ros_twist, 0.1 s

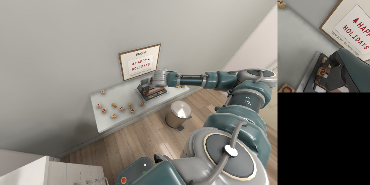R 467 -285 885, 0 -1 -100, 100 -3 0, 10, tips 14 30 124, 15 66 125, 6 45 62, -10 43 56, -22 42 51. Camera 119 -43 1381, 56 -31 -77, -49 -87 0

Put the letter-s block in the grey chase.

twist: {linear: {x: 0.000, y: 0.000, z: 0.000}, angular: {x: 0.00, y: 0.00, z: 0.00}}
gripper: {position: 0.000}
thumb: {thumb_x: 0.000, thumb_y: 0.000, thumb_z: 0.000}
index: {index_x: 0.000, index_y: 0.000, index_z: 0.000}
middle: {middle_x: 0.000, middle_y: 0.000, middle_z: 0.000}
ring: {ring_x: 0.000, ring_y: 0.000, ring_z: 0.000}
little: {little_x: 0.000, little_y: 0.000, little_z: 0.000}
